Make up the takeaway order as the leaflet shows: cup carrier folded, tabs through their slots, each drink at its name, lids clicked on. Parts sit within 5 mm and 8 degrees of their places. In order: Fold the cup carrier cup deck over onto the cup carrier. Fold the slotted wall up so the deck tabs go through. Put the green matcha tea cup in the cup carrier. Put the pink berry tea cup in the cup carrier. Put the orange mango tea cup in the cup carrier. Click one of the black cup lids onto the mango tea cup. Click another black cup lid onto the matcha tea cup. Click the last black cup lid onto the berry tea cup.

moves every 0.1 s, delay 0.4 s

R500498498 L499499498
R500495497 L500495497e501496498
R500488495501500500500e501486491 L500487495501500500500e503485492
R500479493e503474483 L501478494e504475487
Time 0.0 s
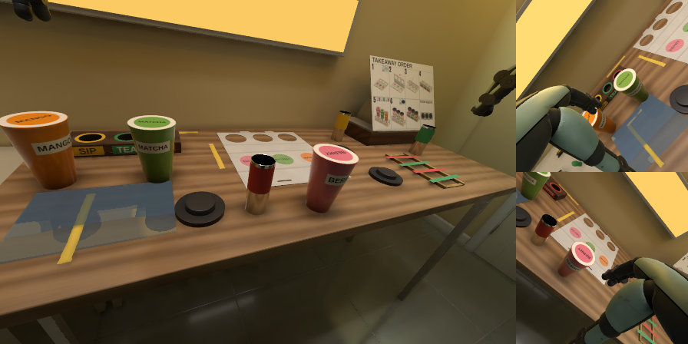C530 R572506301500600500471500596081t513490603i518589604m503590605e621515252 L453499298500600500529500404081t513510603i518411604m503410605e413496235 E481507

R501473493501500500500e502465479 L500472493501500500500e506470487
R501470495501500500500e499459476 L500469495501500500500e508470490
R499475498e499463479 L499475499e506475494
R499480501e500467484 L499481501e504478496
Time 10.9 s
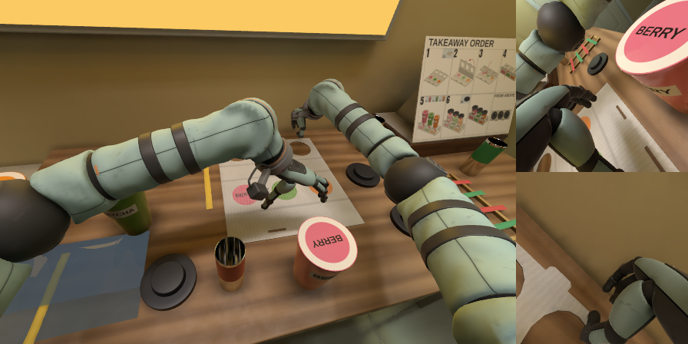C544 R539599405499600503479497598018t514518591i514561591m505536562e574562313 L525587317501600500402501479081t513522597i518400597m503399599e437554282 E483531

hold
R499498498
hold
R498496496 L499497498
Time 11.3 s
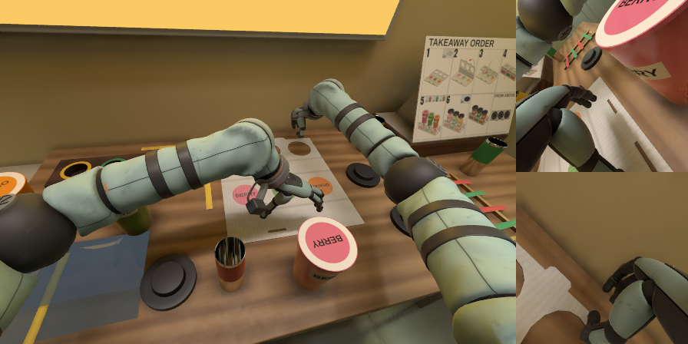C544 R539599405499600503479497598018t514518591i514561591m505536562e574562313 L525592317501600500402501479081t513522597i518400597m503399599e437559281 E483531

L499496498
hold
hold
R501508498 L499511499
R502517499 L500523499
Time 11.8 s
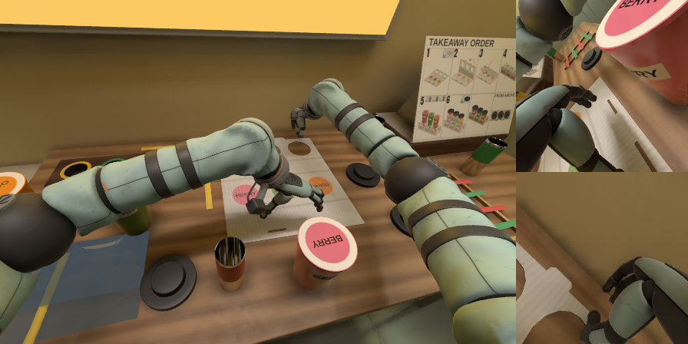C544 R539599405500600503479497598018t514518591i514561591m505536562e574562313 L525592317501600500402501479081t513522597i518400597m503399599e436559281 E483531

R502517499 L501526500
R501512499 L501524500
R500509498 L500519498
R499506497 L499512498
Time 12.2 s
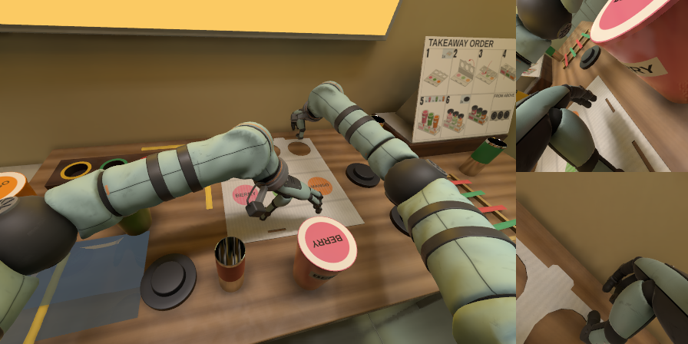C544 R540602405499600502479497598018t514518591i514561591m505536562e574563313 L525595317502600500402501479081t513522597i518400597m503399599e436560281 E483531

R499502497 L499509498
L499507499
R500500499 L500507499
L500507500
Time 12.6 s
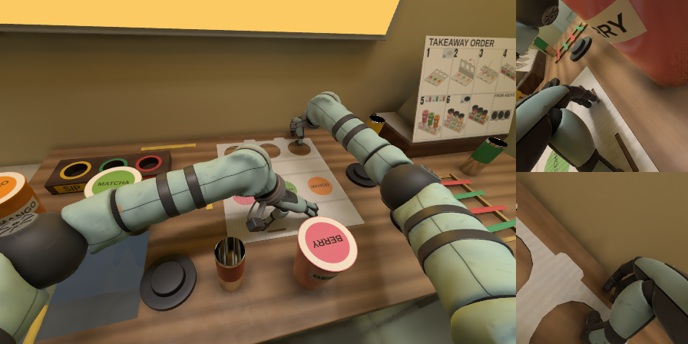C544 R540608405499600502479498598018t514518591i514561591m505536562e573566313 L525605317501600500402501479081t513522597i518400597m503399599e437567280 E483531

Lm501501501
R500500499t500499500 Lt501498500
hold
Ri500499500
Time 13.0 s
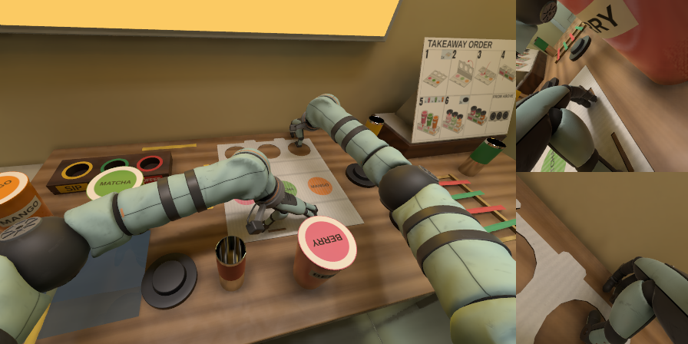C543 R540608406499600503479497598018t514518590i514561591m505536562e573567314 L525607318502600501402502479081t512523596i518400597m503398598e438569280 E483531

Rt500502501i500497501
Rt501504501i501495501 Lt501499501m500502502
R500501499
Ri501495500
